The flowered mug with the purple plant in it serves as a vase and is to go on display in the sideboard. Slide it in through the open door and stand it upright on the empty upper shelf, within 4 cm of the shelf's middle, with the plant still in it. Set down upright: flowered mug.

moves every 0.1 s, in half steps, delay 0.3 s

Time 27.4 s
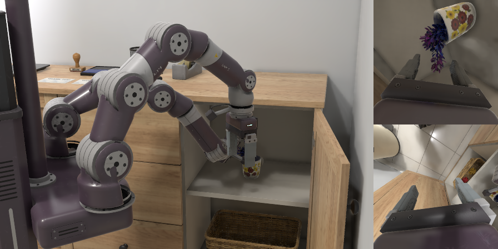C517 R533627578501600500461500592094e484537541 L538656682534529589442581496076e473589617

L500498500500502500497
L500498500500502500496
L497498500
L497498500500500500497
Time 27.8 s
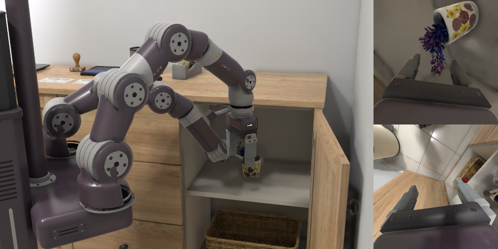C517 R533627578501600500461500592094e484537541 L538657683535529589442581497076e473589618

L498498499
L498498499500500500497
hold
L498498499500500500497
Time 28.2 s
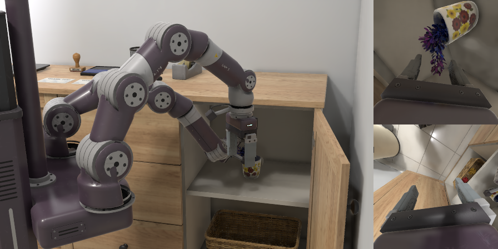C517 R533627578501600500461500592094e484537541 L538657683535529589442581497069e473589618

hold
L500498500501500498497
hold
hold
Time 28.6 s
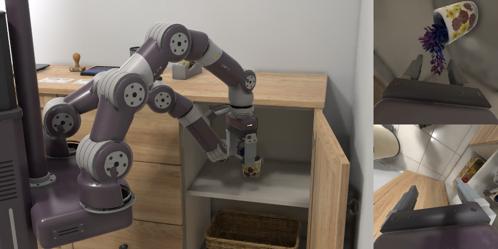C517 R533627578501600500461500592094e484537541 L538657683535529589442581497063e473589618

hold
L498498499500500500497
L498498499500500500496
hold
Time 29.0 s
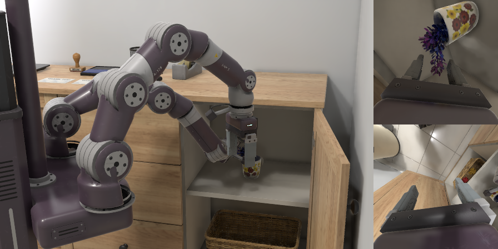C517 R533627578501600500461500592094e484537541 L538657683536528589442581497060e473590618

L498498499500500500497
hold
L498498499500500500497
hold
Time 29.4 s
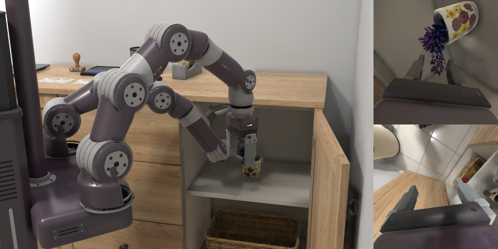C517 R533627578501600500461500592094e484537541 L538657683536529589442581497053e473590618

L500498500500500500497
hold
L497498500500500500497
hold
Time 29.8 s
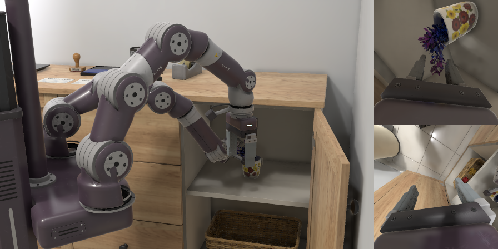C517 R533627578501600500461500592094e484537541 L538657683536529589442581497047e473589618

L498496499500500500497
hold
L500498500500500500497
hold
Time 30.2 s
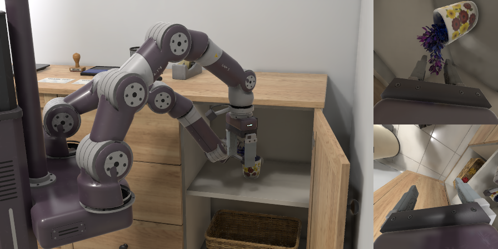C517 R533627578501600500461500592094e484537541 L538657683535529589442581497041e473589618

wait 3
L501496498503502502500
L502492497505504506500
L505488496510508510500
L505486496512510511500
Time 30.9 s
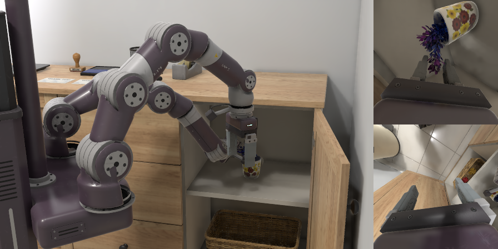C517 R533627578501600500461500592094e484537541 L538657683536529589442581497039e473590618

L506484495512510514500
L506484495514512515500
L509486494515512513500
L509488494515512513500
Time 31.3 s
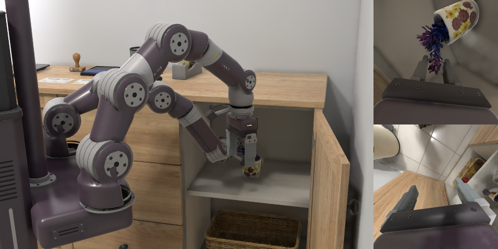C517 R533627578501600500461500592094e484537541 L540655683538525589437577505039e473589618

L507490493514512515500
L507490493514512515500
L507490493515512513500
L507492493515512513500
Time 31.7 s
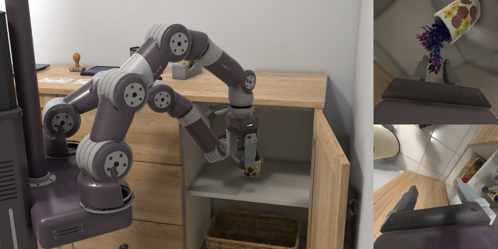C517 R533627578501600500461500592094e484537541 L542652681544520588430568519039e473589617

L509494491515510513500
L509494491515510513500
L507494493512512514500
L506496495512510514500
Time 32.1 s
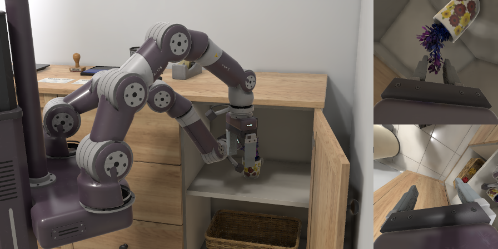C517 R533627578501600500461500592094e484537541 L543651680549516585425557533039e472588617

L505498494510508510500
L504500495506506505500
hold
L498498499
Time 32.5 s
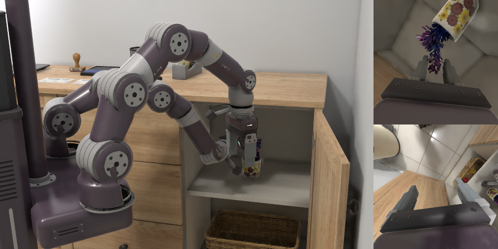C517 R533627578501600500461500592094e484537541 L545650678554513583422545544039e472589618

L498498499500500500500
hold
hold
L501498498502500504500
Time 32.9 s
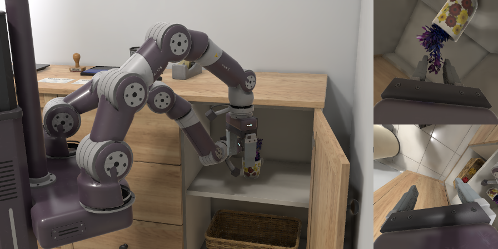C517 R533627578501600500461500592094e484537541 L546650678556512582422542547039e472589618

L504498495507500507500
L505498494509500509500
L505500494506500509500
L502500497504500505500
L500500500502500501504
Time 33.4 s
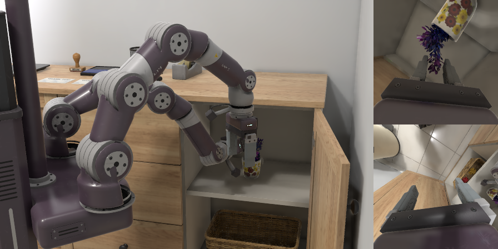C517 R533627578501600500461500592094e484537541 L546650678556511582421539548039e473590617

hold
L498498499500500500511
hold
L498498499500500500518
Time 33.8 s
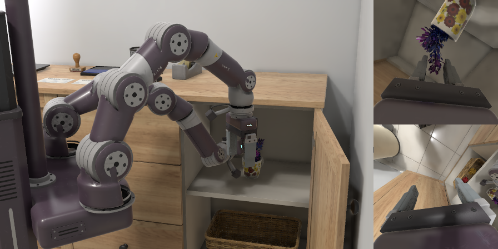C517 R533627578501600500461500592094e484537541 L547651677555511583420534549043e473591617

hold
hold
hold
L491496486500500500506
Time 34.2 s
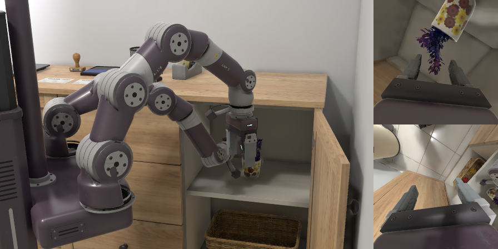C517 R533627578501600500461500592094e484537541 L547651677555511583420534549072e473591617

L482494470500500500522
L473492451
L469492441
L467494429499502504500
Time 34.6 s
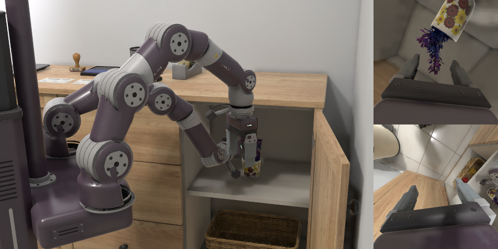C517 R533627578501600500461500592094e484537541 L546651676555511583420534549078e473590616

L467496422497504510500
L471498420497506515500
L475500418496508516500
L478500420496508516500
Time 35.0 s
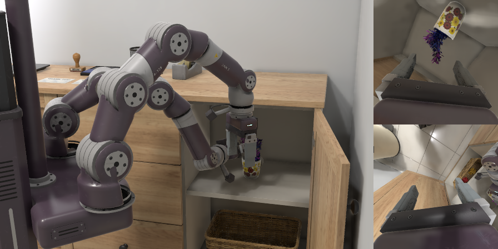C517 R533627578500600500461500592094e484537541 L540649663556512582420533550094e472583609

L483500428496506512500
L487500443498502506500
L492500460499500504500
L495498479
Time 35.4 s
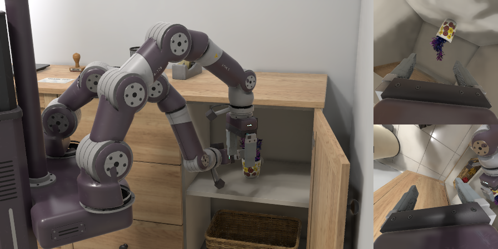C517 R533627578500600500461500592094e484537541 L534649646559521578420525554094e470575599

L497498493
hold
hold
hold
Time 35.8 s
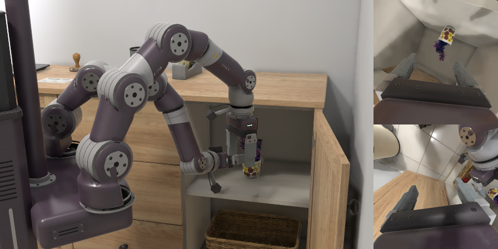C517 R533627578501600500461500592094e484537541 L532649637559524577419523554094e469573593

hold
hold
hold
hold
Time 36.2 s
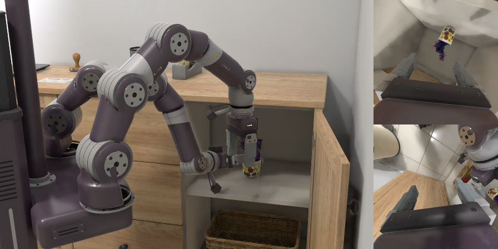C517 R533627578501600500461500592094e484537541 L532650637559524577419523554094e469573593

hold
hold
hold
hold
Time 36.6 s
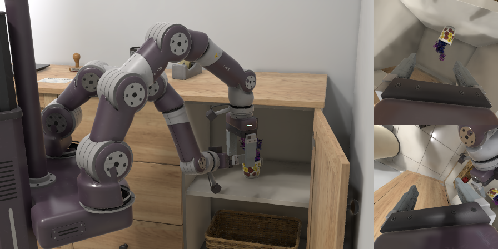C517 R533627578501600500461500592094e484537541 L532650637559524577419523554094e469573593

done
